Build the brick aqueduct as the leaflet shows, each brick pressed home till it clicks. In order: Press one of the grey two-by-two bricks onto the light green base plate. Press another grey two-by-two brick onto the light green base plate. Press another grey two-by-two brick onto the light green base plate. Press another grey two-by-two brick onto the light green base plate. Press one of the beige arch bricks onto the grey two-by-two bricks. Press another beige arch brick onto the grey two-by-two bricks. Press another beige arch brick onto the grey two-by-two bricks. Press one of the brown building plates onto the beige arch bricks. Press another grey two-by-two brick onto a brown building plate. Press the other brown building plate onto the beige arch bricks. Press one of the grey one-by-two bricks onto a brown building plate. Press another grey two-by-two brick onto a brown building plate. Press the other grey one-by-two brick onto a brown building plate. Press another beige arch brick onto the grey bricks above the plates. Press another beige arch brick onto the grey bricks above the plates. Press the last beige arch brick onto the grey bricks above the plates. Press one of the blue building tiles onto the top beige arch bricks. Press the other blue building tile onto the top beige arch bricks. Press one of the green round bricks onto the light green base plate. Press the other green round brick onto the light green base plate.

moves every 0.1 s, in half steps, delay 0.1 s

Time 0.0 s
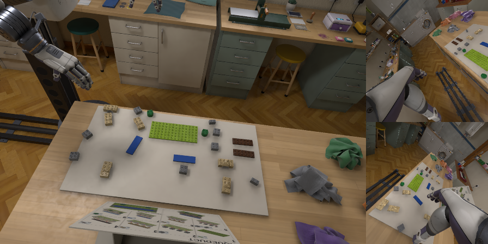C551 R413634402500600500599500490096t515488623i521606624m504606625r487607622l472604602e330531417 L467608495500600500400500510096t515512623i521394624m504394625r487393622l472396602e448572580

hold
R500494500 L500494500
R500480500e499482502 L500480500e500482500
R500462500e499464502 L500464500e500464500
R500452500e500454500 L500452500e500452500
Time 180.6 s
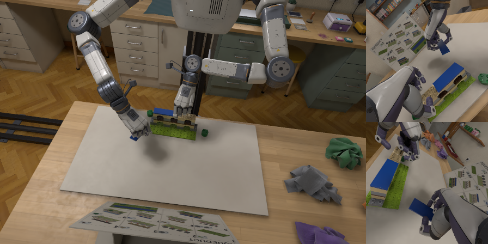C551 R473688390499600502581502441016t517525607i518568607m506544564r490542557l478541552e409622469 L515683413500600499537501593025t517481607i516426608m506457574r490460566l479461560e607618415

R586480542502560501500 L610502480500536500500e633438521
R586480542502562501500 L610502480500536500500e626434531
R586478542501562498500 L610500480500536500500
R585478539501562498500 L610500480502536501500
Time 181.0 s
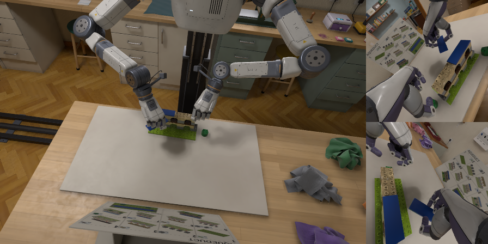C551 R488685398500600503555503416016t517525607i518568607m506544564r490542557l478541552e413629471 L534683409500600499557501582025t517481607i516426608m506457574r490460566l479461560e627608418

R585480539502562501500 L608500479502538501500
R585480541502560501500 L608500479500538500500e575424547
R583486540502560501500 L604506479500536500500
R579496538503558499500 L597518481500532500500e541446534
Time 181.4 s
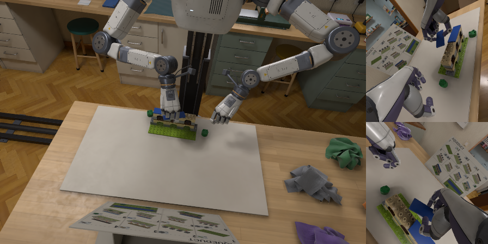C551 R505680407502600504516503401016t517525607i518568607m506544564r490542557l478541552e429644471 L556683405500600500576501564025t517481607i516426608m506457574r490460566l479461560e647594429

R565512532502546501500 L575530486502524501500e526476525
R537530519502524501500 L541538492500514500500e509508513
R512536508 L512534497e497520501
R498522499500502500500 L498520499e495516498
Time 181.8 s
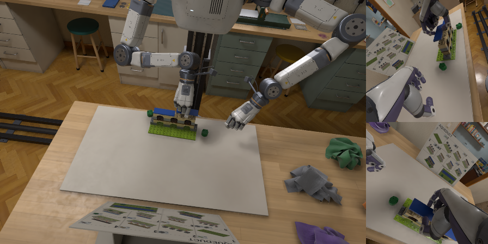C551 R518681413504600504484504401016t517525607i518568607m506544564r490542557l478541552e448654472 L572689403499600500586501551025t517481607i516426608m506457574r490460566l479461560e653588434

Le498506499
R500500500
hold
hold
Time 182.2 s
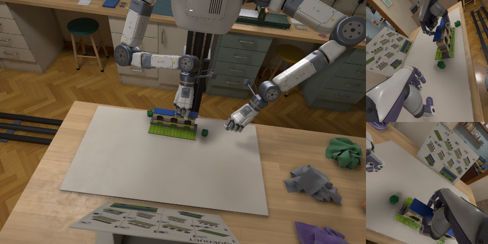C551 R518684413504600504483504402016t517525607i518568607m506544564r490542557l478541552e448655473 L572691402500600500587501550025t517481607i516426608m506457574r490460566l479461560e653590434

hold
Rl501499500
hold
hold
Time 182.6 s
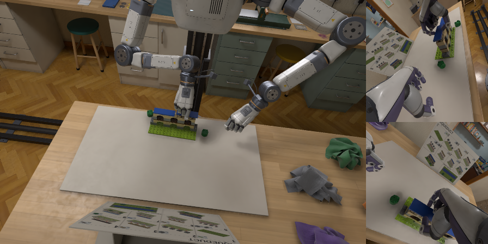C551 R518684413504600504483504401016t517525607i518568607m506544564r490542557l479541552e448655473 L572691402500600500587501550025t517481607i516426608m506457574r490460566l479461560e653590434

Rl501500501
hold
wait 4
Lt500500501i500499502m500500501
Lt501504508i500492510m499499512
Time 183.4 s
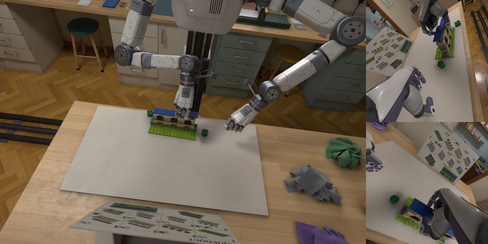C551 R518684413504600504483504401016t517525607i518568607m506544564r490542558l479541553e448655473 L572691402500600500587501550025t517481607i516426608m506457574r490460566l479461560e653590434

Lt501515515i503481516m498490532
Lt499525515i503474513m499462546
Lt498524508i505479505m501441536
Lt500515501i506491499m502457517
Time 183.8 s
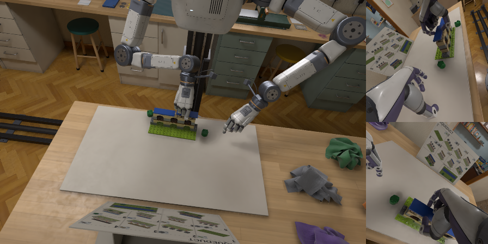C551 R518684413504600504483504401016t517525607i518568607m506544564r490542558l479541553e448655473 L572691402500600500587501550069t517501624i519399625m504434618r490460566l479461560e653590434

Lt499506499i504497499m501475501
Lt499503499m500489499
hold
hold
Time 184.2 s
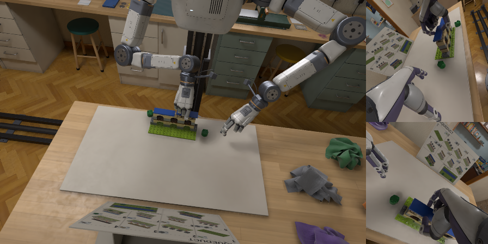C551 R518684413504600504483504401016t517525607i518568607m506544564r490542558l479541553e448655473 L572691402500600500587501550096t515511623i523394624m506395625r490460566l479461560e653590434

R496508500
R491514500
R489514499
R491512500
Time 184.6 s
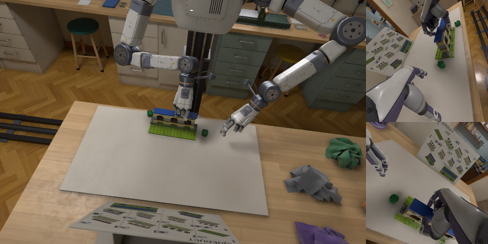C551 R517686413504600504483504401016t517525607i518568607m506544564r490542558l479541553e446654474 L572691402500600500587501550096t515512623i523394624m506394625r490460566l479461560e653590434

R497508503
R499506506
R498504504
R496504498
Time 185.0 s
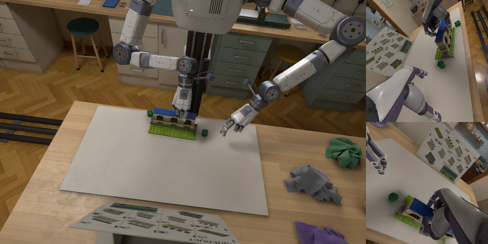C551 R516687414504600504483504401015t517526606i518568608m506544564r490542558l479541553e446654475 L572691402500600500587501550096t515512623i523394624m506394625r490460566l479461560e653590434

R497504497502500501500
R500502496l500499500
R502502496t500502500
R503502499
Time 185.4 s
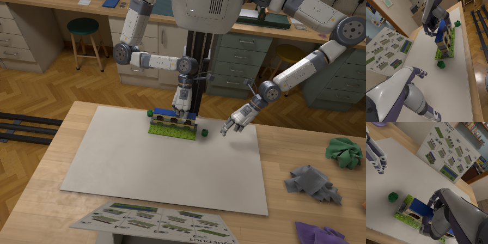C551 R516687413504600504483505402016t517525606i518568608m506544564r490542558l479540553e446654475 L572691403500600499587501550096t515512623i523394624m506394625r490460566l479461560e653590434

Rl500499501
R500502500t500503499
hold
hold
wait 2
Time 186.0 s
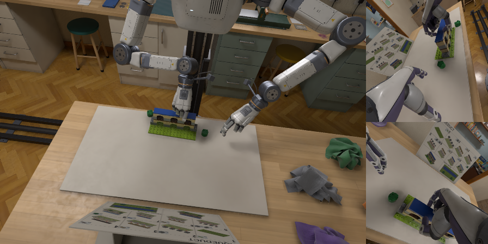C551 R516687413504600504483505402016t517525606i518568607m506544564r490542557l479539553e446654475 L572691402500600499587501550096t515512623i523394624m506394625r490460566l479461560e653590434

hold
Rt500501499i500498499
Rt500499500i500499500
R500500500t500498500i500502500
R500500500t500495500i500504500
Ri500504500
Rm500500502r500499502l500500501
Ri499502500m500499505r500499504l500500502
Ri499501500m500500506
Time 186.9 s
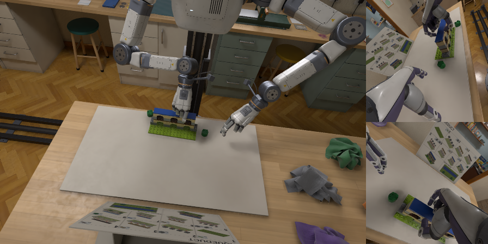C551 R516687413504600504483505402023t517520606i518572608m506544565r490542558l478539554e446654475 L572691402500600500587501550096t515512623i523394624m506394625r490460566l479461560e653590434

Rm500500506l501500502
Rm500500505r500500502
R500500500497498503500l500500502
R501500503493494506500r500500502l500500502
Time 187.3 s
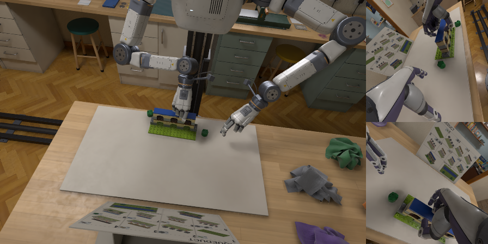C551 R516687413504600504483505402023t517520606i517573608m506544572r490541562l479539556e446654475 L572691402500600500587501550096t515512623i523394624m506394625r490460566l479461560e653590434

R501494503492494507500m500500501r500500502
R501484503r500500502l500500502
R500480500r500500502
hold
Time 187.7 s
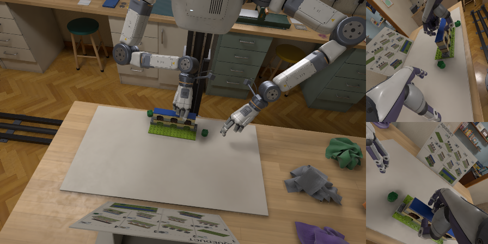C551 R516685414500600500486500401023t517520606i517573608m506543574r490541565l478539559e446654474 L572691402500600500587501550096t515512623i523394624m506394625r490460566l479461560e653590434

Rr500499501
hold
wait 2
Rt501510500i501491500
Rt501512500i502488500
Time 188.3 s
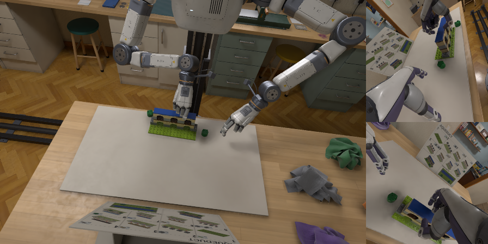C551 R516684414500600500486500401022t517521606i517573608m506544574r490540566l478539559e446654474 L572691402500600500587501550096t515512623i523394624m506394625r490460566l479461560e653590434

R502502501i501493500
Rt500505500i500496500
Rt499495499i500498499m500500499
Rt499494500i500498500m500501500
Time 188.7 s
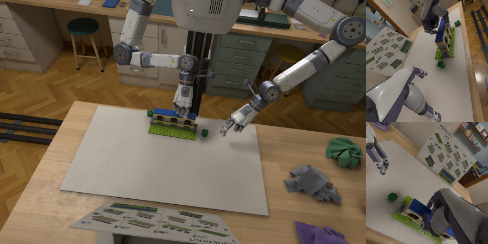C551 R516685414500600500486500401006t518532606i518563608m506543574r490540566l478539559e446654474 L572691402500600500587501550096t515512623i523394624m506394625r490460566l479461560e653590434

Rt500500501m500500501
Rt501503501m500500501
Rt501504500
Rt500502498i500497499m500500499
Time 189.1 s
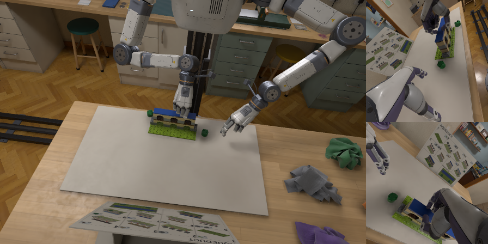C551 R516685414500600500486500401007t518530607i518561608m506543575r490540566l478539559e446654474 L572691402500600500587501550096t515512623i523394624m506394625r490460566l479461560e653590434

Rt500501500i500499500m500500499
R498502499t500501499i500498499
Rt500501500i500501500m500500501
R500504500t500501500
hold
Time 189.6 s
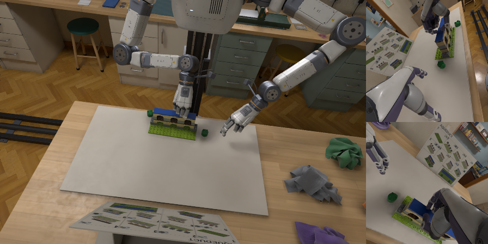C551 R516685414500600500486500401004t518533606i518560607m506543574r490540566l478539559e446654474 L572691402500600500587501550096t515512623i523394624m506394625r490460566l479461560e653590434

hold
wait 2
R500506500
R500512500e495498498
R500524500
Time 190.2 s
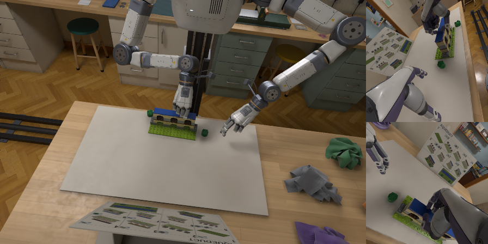C551 R516686414500600500486500401004t518533606i518561607m506543574r490540566l478539559e446654475 L572691402500600500587501550096t515512623i523394624m506394625r490460566l479461560e653590434

R499532502
R500540504i499501502
R500546504i499502502
R498546504t501501501i500499501m500500498r500500499l501500499
